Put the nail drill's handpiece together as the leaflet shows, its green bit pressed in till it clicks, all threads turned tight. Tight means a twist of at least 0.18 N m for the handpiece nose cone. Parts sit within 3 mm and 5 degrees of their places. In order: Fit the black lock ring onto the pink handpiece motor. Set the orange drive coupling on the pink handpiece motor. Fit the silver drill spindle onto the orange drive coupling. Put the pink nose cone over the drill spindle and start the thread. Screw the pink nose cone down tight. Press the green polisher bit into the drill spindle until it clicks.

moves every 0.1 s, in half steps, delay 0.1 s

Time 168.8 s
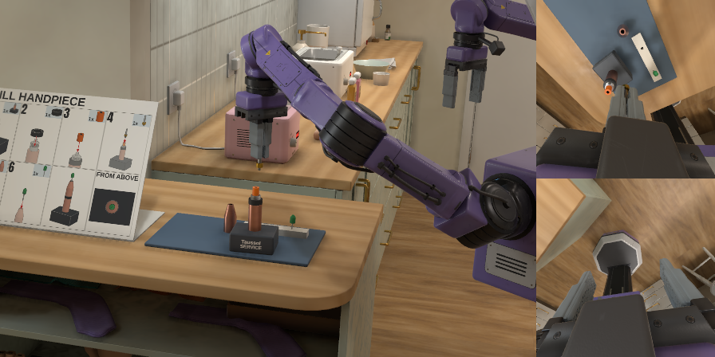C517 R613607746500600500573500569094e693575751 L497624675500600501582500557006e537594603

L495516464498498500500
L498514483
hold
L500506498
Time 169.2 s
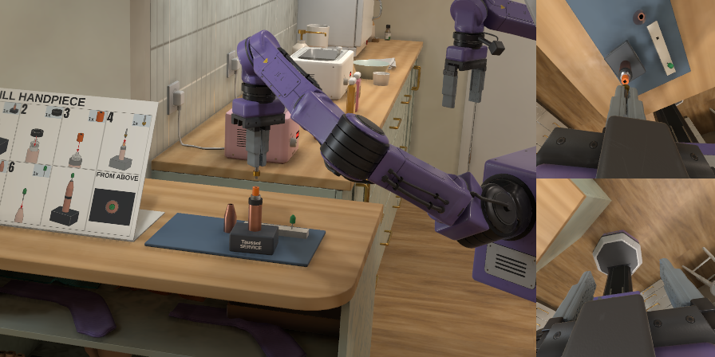C517 R613607746500600500573500569094e693575751 L496626669500600500581500558006e536596599

hold
hold
hold
hold
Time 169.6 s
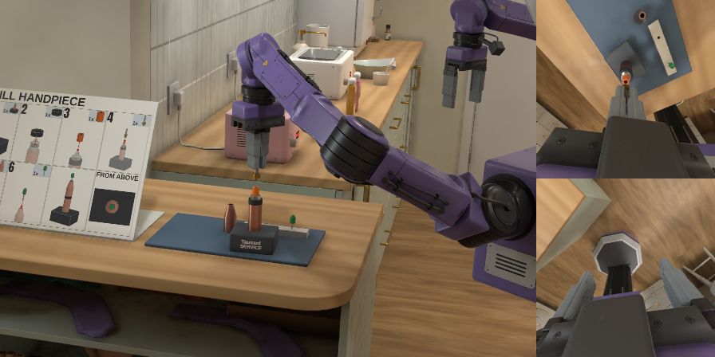C517 R613607746500600500573500569094e693575751 L496627668500600500581500558006e536596599

hold
L500506500
L500510500
L500512500
L500512500
L500512500
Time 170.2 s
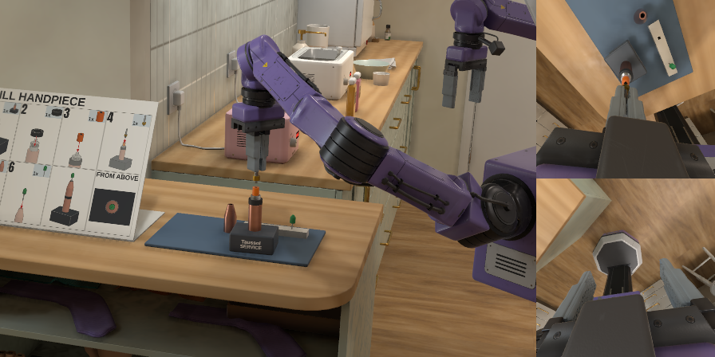C517 R613607746500600500573500569094e693575751 L496628668500600500581500558006e536597598

L502512500
L500512500
L500512500
L500512500
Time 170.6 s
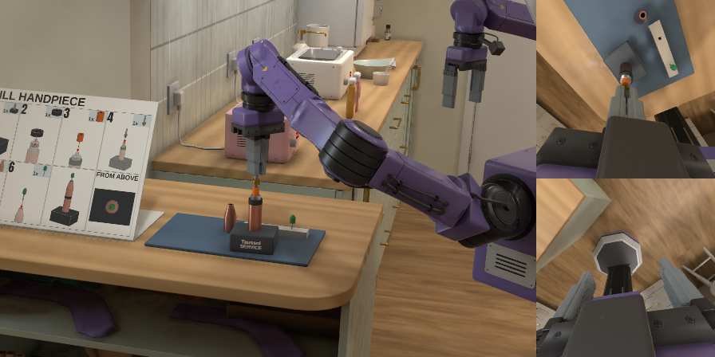C517 R613607746500600500573500569094e693575751 L497630668500600500581500558006e536598598

L502510500
hold
hold
hold
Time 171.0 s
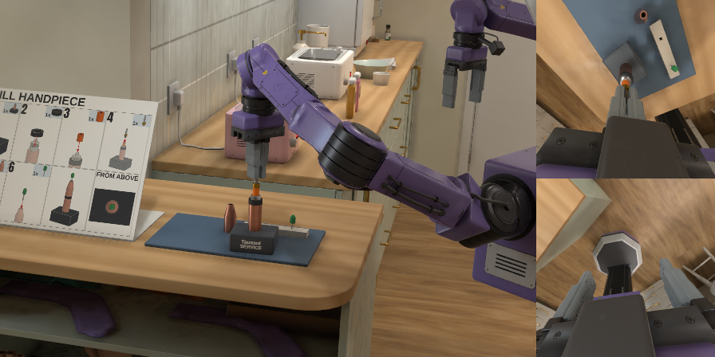C517 R613607746500600500573500569094e693575751 L497632668500600500581500558006e536599597

L500502500500500500516
L500496500
L500476502500494500500
L496454507500484500520
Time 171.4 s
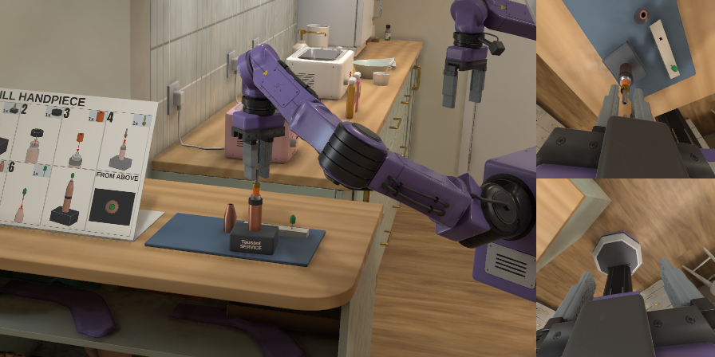C517 R613607746500600500573500569094e693576751 L497632668500600500581500558022e536598598

L481452534500458500500
L463466565500434500500e504456590
L448492590500416500500e501464616
L444518599500408500500e499482624
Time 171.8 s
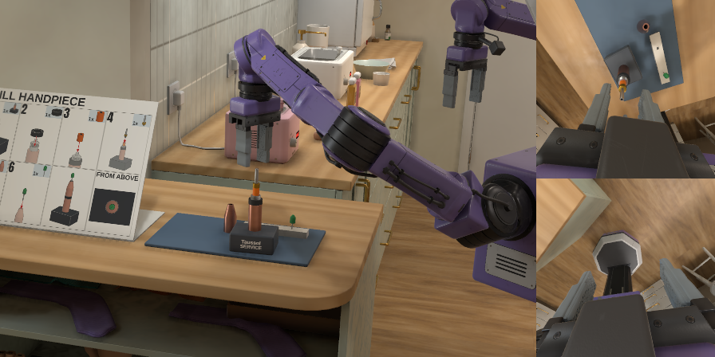C517 R613607746500600500573500569094e693575751 L494625673500600500568500573042e537592605

L451552587500406500500e497498600
L462578567501408502500e492512570
L475594541501414502500e491516535
L486592523501424502500e491516512
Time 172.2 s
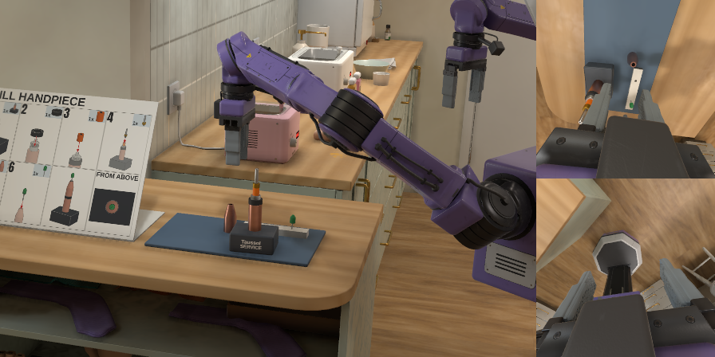C517 R613607747500600500573500569094e693575751 L485631688501600499520501598042e537591624

L493578511502444500500
L497558503502464500500
L500538500
L500520500
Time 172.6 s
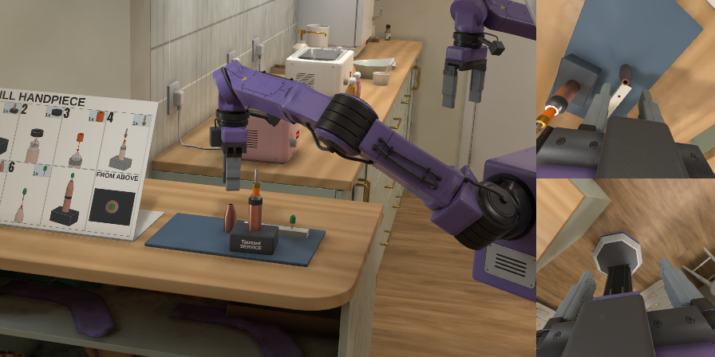C517 R613607746500600500573500569094e693575751 L483645691500600500483500598042e535593625

L500510500
L500504500500500500500
hold
hold
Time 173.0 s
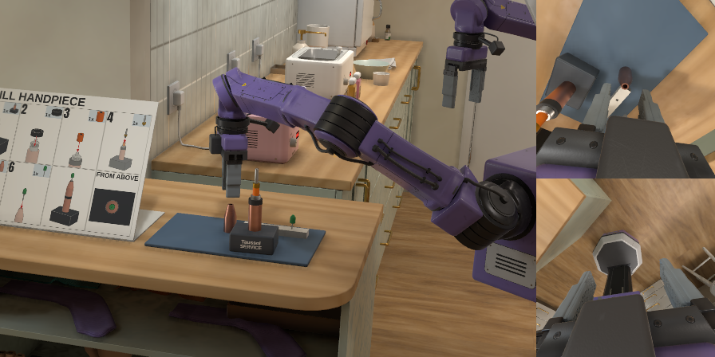C517 R613607746500600500573500569094e693575751 L483648691500600500480500598042e535593625

hold
L500526500
L500554500
L500580498
L500586500e484530492
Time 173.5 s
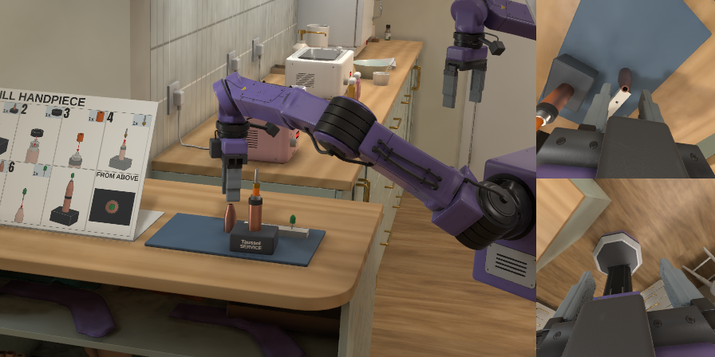C517 R613607746500600500573500569094e693575751 L484652691500600500480500598042e534594624

L500574500
L500554500
L500532500
L500518500
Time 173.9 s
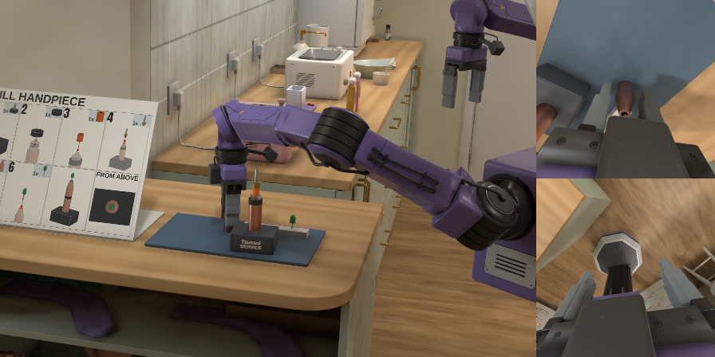C517 R613607746500600500573500569094e693575751 L483665691500600500480500598042e532599624

hold
hold
hold
L502500500500500500474
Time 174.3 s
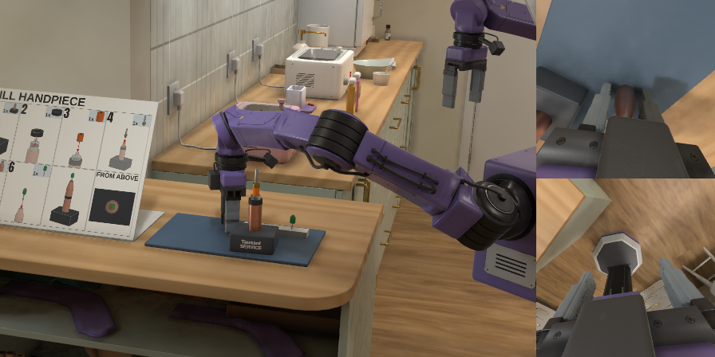C517 R613607746500600500573500569094e693575751 L483667691500600500480500598042e532599624

hold
hold
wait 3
L500474500500498500500
L500448500500494500500
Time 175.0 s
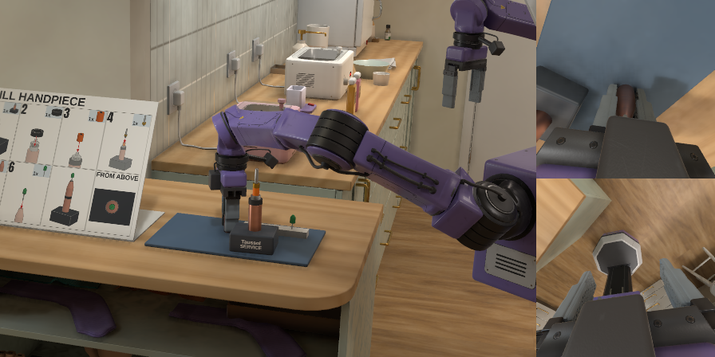C517 R613607746500600500573500569094e693575751 L484667691500600500480500598026e532599624

L500426500500480500500
L502422499500468500500
L501420496500458500500e517470506
L503420497500456500500e517472506
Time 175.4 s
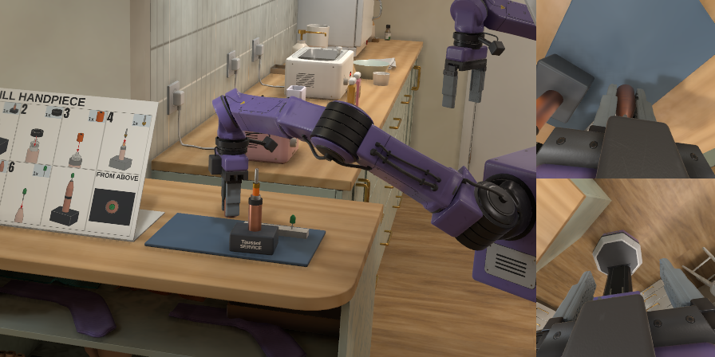C517 R613607746500600500573500569094e693575751 L483657691500600500470500596026e534595624

L501422494500454500500
L503422495500454500500
L506422491498454500500
L507420489498454500500
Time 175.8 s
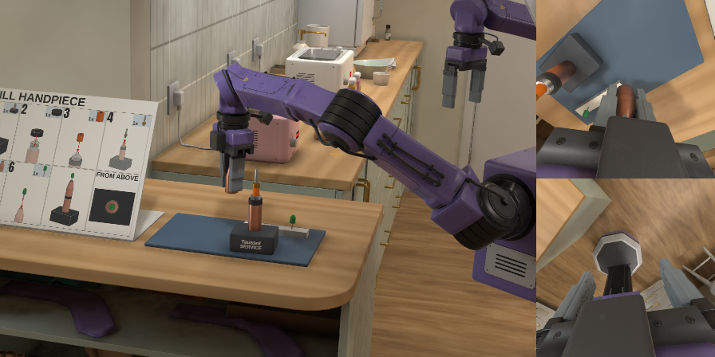C517 R613607746500600500573500569094e693576751 L484643690500600501446499584026e537590625

L510422486500454500500
L511424480500454500500
L515428473500454500500e522472487
L520434464500454500500
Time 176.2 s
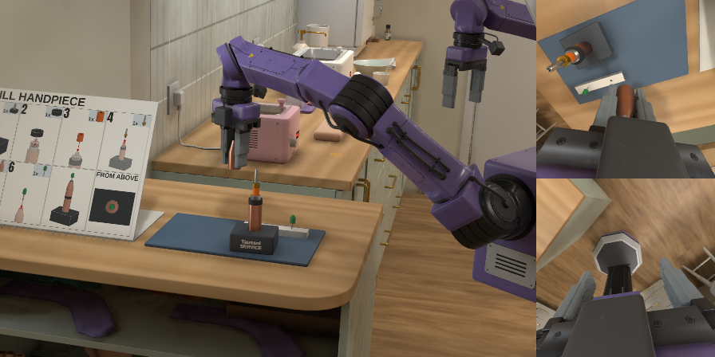C517 R613607746500600500573500569094e693575751 L486628688500600500422500563026e543583626

L526450453500454500500
L533468442500454500500
L537484435500454498500
L540494434499456498500
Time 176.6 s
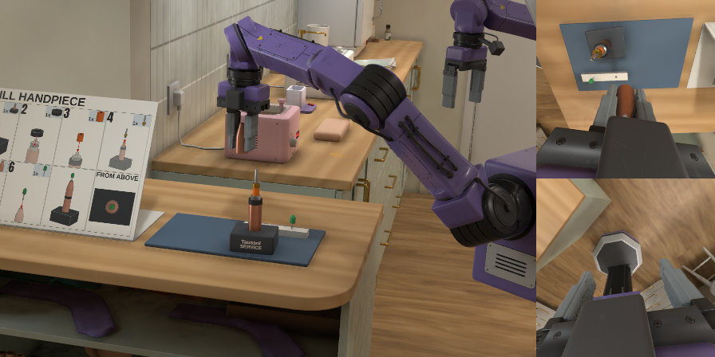C517 R613607746500600500573500569094e693575751 L489620681499600500409499542026e546579620

L536504441499464498500
L529512452498472500500e532480455
L518514470e527484476
L508512484e518486492
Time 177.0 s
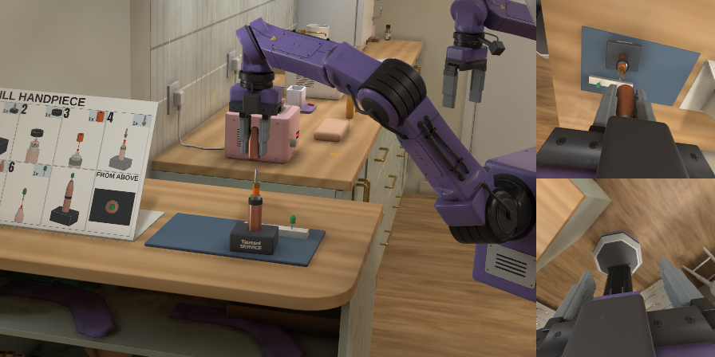C517 R613607746500600500573500569094e693575751 L496620670500600500402500520026e552574609

L503508495500498500500e510492501
L500504500
hold
hold
